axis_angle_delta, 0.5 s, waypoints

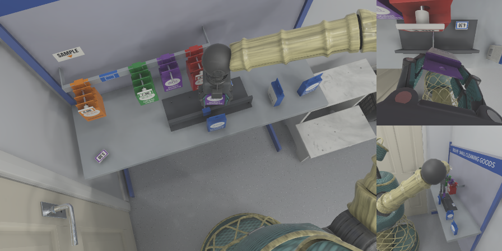R 631 -79 198, 1 -1 -100, -43 -90 0, 69. Camera 257 143 1115, 33 -10 -94, -43 -90 -5

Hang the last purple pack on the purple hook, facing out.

position: 4.9 10.6 0.7; rotation: 0.02 0.03 1.00 16.5; gripper: 6.7
